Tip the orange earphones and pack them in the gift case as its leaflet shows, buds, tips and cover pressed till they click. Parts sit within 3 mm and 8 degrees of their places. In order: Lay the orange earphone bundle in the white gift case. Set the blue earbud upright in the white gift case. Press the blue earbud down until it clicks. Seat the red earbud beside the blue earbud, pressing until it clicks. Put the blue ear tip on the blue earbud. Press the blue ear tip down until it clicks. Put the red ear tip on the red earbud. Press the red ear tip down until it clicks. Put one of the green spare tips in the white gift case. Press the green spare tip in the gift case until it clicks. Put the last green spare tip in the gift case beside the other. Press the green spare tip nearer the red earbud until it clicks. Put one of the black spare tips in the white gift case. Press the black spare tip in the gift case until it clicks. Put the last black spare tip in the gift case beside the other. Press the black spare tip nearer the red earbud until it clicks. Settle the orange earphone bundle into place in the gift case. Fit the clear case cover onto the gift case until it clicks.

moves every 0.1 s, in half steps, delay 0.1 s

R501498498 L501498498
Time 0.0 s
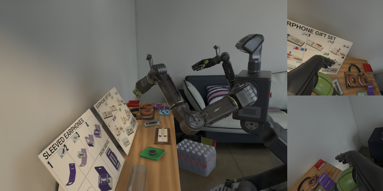C513 R604555688417548474470500595096t515488623i521606624m504606625r487607622l472604602e683602675 L500564561521548585593463498096t515512623i521394624m504394625r487393622l472396602e548587480

R501494498 L501494498
R503484499e500486500 L503484499e500486500
R503470499e501474498 L503470499e500472500
R503458499e500460500 L501458498e500460500
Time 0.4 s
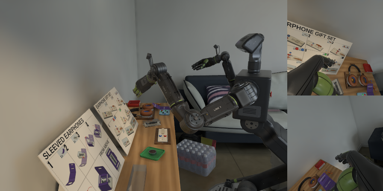C513 R604552688417548474470500595096t515488623i521606624m504606625r487607622l472604602e683599675 L500561561521548585593463498096t515512623i521394624m504394625r487393622l472396602e548584480

R501450498e500452504 L501450498e498454504
R501448498e500450504 L503448499e498454504
R501452498e501454503 L503452499e499456502
R503456499e500458500 L501456498e500458500
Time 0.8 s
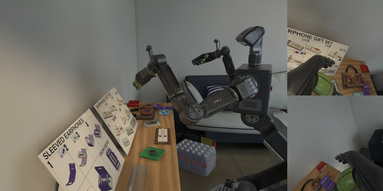C513 R604542688417549474470500595096t515488623i521606624m504606625r487607622l472604602e683588676 L500550561521548585593463498096t515512623i521394624m504394625r487393622l472396602e548574481

R503456499e500460500 L501456498e500458500
R503456499e500460500 L503456499e500460500
R501458498e500460500 L503458499e500460500
R501460498e501462498 L503458499e501460498
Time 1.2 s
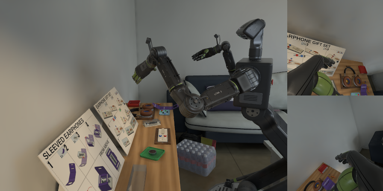C513 R604532688417549474470500595096t515488623i521606624m504606625r487607622l472604602e683579676 L500541561521548585593463498096t515512623i521394624m504394625r487393622l472396602e548565481

R503458499e501462498 L501458498e501460498
R504458497e500460500 L501458498e500460500
R502460496e500462500 L501460498e500462500
R501464498e499466497 L504464497e501464498
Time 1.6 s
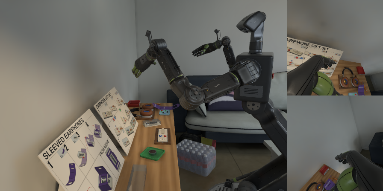C513 R604524688417549474470500595096t515488623i521606624m504606625r487607622l472604602e683571676 L500533561521548585593463498096t515512623i521394624m504394625r487393622l472396602e548557481

R503470499e499474493 L504472497e505468496
R503484499 L501484498e504482497
L501494498
hold
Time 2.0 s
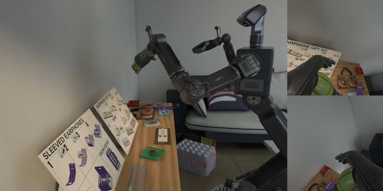C513 R604521688417549474470500595096t515488623i521606624m504606625r487607622l472604602e683567675 L500529561521548585593463498096t515512623i521394624m504394625r487393622l472396602e549553480

hold
L503496499
hold
B503503506
B510509519
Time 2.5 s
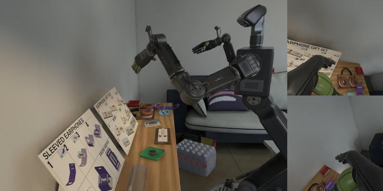C513 R604520688417548473470500595096t515488623i521606624m504606625r487607622l472604602e682567675 L500529561521549585593463498096t515512623i521394624m504394625r487393622l472396602e548553479

B518517536
B525525551
B530531561
B533534566
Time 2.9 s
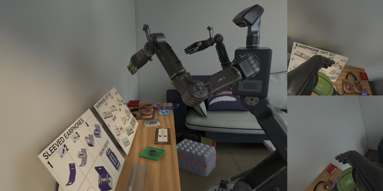C513 R578520678420548464458500591096t515488623i521606624m504606625r487607622l472604602e651567674 L489529540510549587593464509096t515512623i521394624m504394625r487393622l472396602e546553461

B533534567
B530531562
B525526553
B519519539
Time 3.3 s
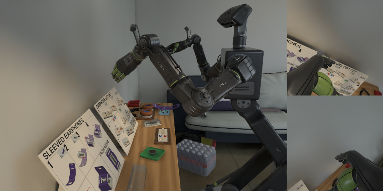C513 R535521654429549449442500581096t515488623i521606624m504606625r487607622l472604602e611567665 L474530501494548587589463527096t515512623i521394624m504394625r487393622l472396602e547553437

B511511522
hold
hold
hold
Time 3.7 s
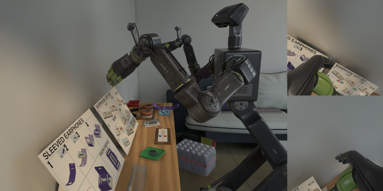C513 R524520645432549445437500578096t515488623i521606624m504606625r487607622l472604602e603567663 L473529490489548587587463532096t515512623i521394624m504394625r487393622l472396602e548552432

hold
hold
hold
hold
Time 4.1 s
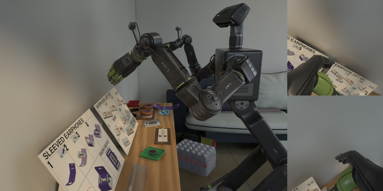C513 R525520646432549445437500578096t515488623i521606624m504606625r487607622l472604602e603567663 L473529491489549587587463532096t515512623i521394624m504394625r487393622l472396602e548553432

hold
hold
hold
hold
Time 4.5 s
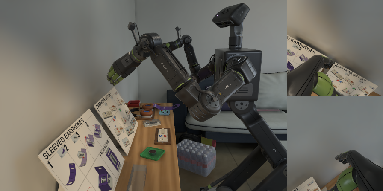C513 R525520646432548445437500578096t515488623i521606624m504606625r487607622l472604602e603567663 L473529491489548587588463532096t515512623i521394624m504394625r487393622l472396602e548553432

R499496497497498501500
R496492491493498505500e498502499
R493488484486496508500e501504498
R490486481481492510500e502506496
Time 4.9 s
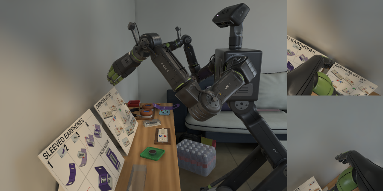C513 R524519645431545443436501577096t515488623i521606624m504606625r487607622l472604602e603568663 L473529490489548587588463532096t515512623i521394624m504394625r487393622l472396602e548553432

R487480477473490512500e500508496
R485474473465488515500e500510496
R485468469458486518500e499512493
R487462470451484519500e500514491
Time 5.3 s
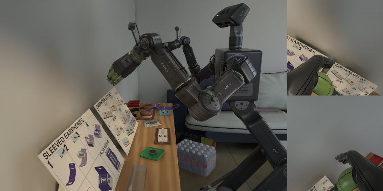C513 R521514639433524429430512570096t515488623i521606624m504606625r487607622l472604602e603570662 L473529490489548587588463532096t515512623i521394624m504394625r487393622l472396602e548553432

R489456474442482518500e500514491
R494452478435480519500e502516492
R496446486428480520500e501518489
R498444499420478517500e502520488
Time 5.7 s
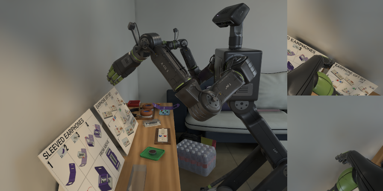C513 R518503633444480420419529550096t515488623i521606624m504606625r487607622l472604602e603573660 L473529490489548587588463532096t515512623i521394624m504394625r487393622l472396602e548553432

R504442514413476516500e502520488
R505446532407474515500e503522486
R506452551400472516500e503522486
R506462572396472516500e506522485
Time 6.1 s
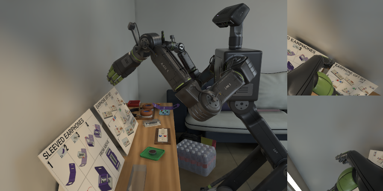C513 R519489639462427443409540510096t515488623i521606624m504606625r487607622l472604602e604577657 L473529490489548587587463532096t515512623i521394624m504394625r487393622l472396602e548553432

R504478591392470514500e506522485
R504496609389470514500e504522484
R502522622388472514500e507522483
R499546630387476515500e507522483
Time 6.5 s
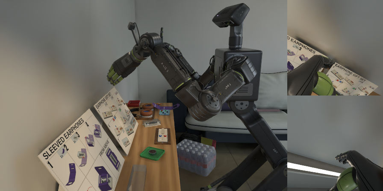C513 R520486663477403511409518463096t515488623i521606624m504606625r487607622l472604602e605582654 L473529490489548587588463532096t515512623i521394624m504394625r487393622l472396602e548553432

R496570632386478517500e507522483
R498594629385480523500e505520482
R501622631379482525500e506522481
R512632616381486533500e505522478
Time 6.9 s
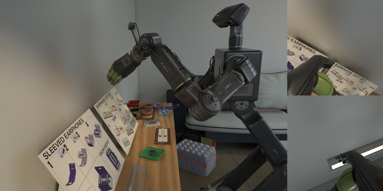C513 R519505694481441578417467455096t515488623i521606624m504606625r487607622l472604602e607586650 L473529490489548587588463532096t515512623i521394624m504394625r487393622l472396602e548553432

R517642598384490537500e503520479
R519650577388496539500e500520479
R519654556392502539500e500520479
R519652536400508536500e499516481
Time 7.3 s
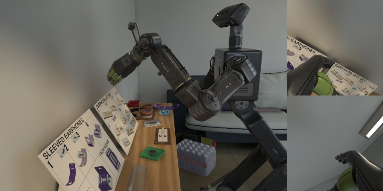C513 R522540714482516597435424500096t515488623i521606624m504606625r487607622l472604602e608591645 L473529490489548587588463532096t515512623i521394624m504394625r487393622l472396602e548553432

R520646518408514534500e499516481
R520638502416516529500e499514481
R522624489425518525500e500512484
R520610481434520521500e500510484
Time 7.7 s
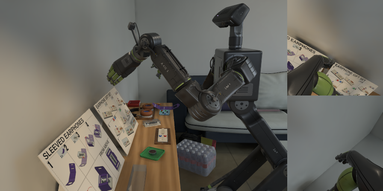C513 R526574716480569569457430557096t515488623i521606624m504606625r487607622l472604602e609594641 L473529491489548587587463532096t515512623i521394624m504394625r487393622l472396602e548552432

R520596477443520517500e500510488
R516580475452518512500e499508490
R515564476460516510500e498506492
R513546480468514508500e498502495
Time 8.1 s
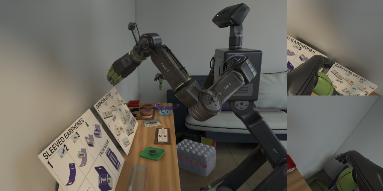C513 R530595710479589540474456586096t515488623i521606624m504606625r487607622l472604602e609596639 L473529490489548587588463532096t515512623i521394624m504394625r487393622l472396602e548553432

R510534482477510504500e498502495
R507520488486506501500e497502496
hold
hold
